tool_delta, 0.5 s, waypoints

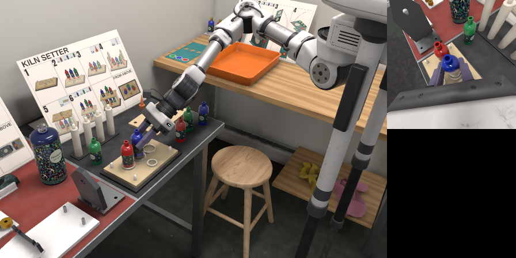R -158 677 910, -65 64 -40, -53 0 85, 34. Camera 1564, 1 57 82, 100 -3 0

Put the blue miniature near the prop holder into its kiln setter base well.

R493501504500500500466
